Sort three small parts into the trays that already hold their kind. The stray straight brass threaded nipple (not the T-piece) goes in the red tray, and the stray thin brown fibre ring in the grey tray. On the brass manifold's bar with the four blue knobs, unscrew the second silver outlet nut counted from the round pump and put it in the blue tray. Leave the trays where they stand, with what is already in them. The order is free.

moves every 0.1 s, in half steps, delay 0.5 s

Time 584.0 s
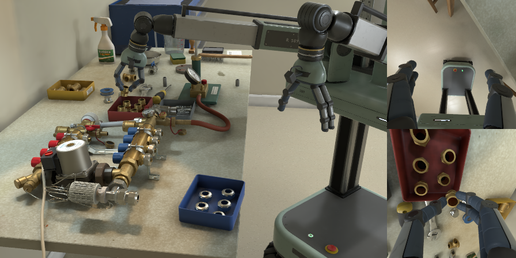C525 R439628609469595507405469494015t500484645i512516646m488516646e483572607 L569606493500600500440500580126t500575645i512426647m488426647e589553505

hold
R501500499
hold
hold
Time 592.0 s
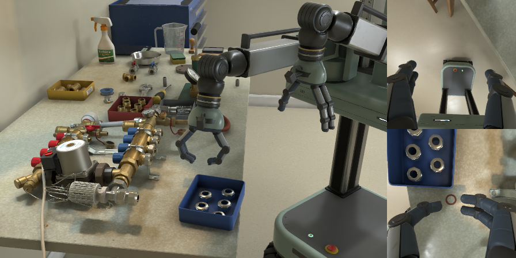C525 R504634482487596474402492519031t500475629i512523631m488523631e528578517 L569606493500600500440500580126t500575645i512426647m488426647e589553505

R500538500
R500556500
R501560501
R501550501
R501538501
R500526500
R500520500
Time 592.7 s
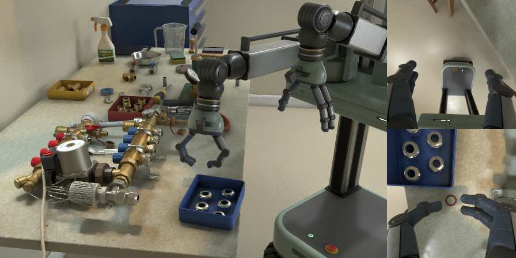C525 R504638482487596474402492519031t500475629i512523631m488523631e528580517 L569606493500600500440500580126t500575645i512426647m488426647e589553505

hold
hold
hold
Rt500505500i500495500m500495500
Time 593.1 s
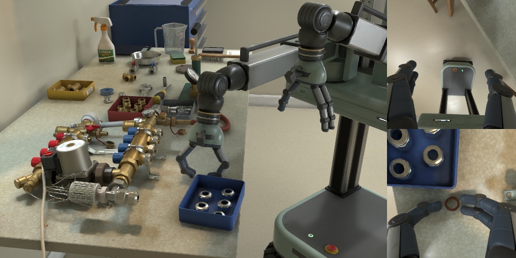C525 R504646483487596474402492519031t500475629i512523631m488523631e528587517 L569606493500600500440500580126t500575645i512426647m488426647e589553505

hold
Ri500495500
Rt500503500i500495500m500496501
Rt500498500i500495500m500501501
Ri500495500
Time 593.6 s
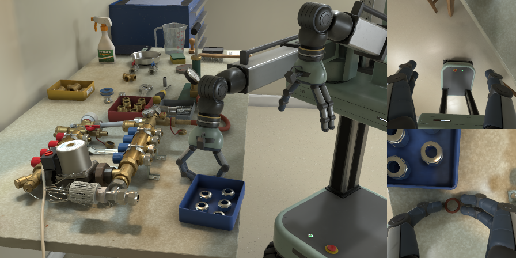C525 R504647482487596474402492519030t500476629i512523631m488523630e528589517 L569606493500600500440500580126t500575645i512426647m488426647e589553505

Ri500495500m500501500
Ri500495500
Ri500495500
Ri500495500
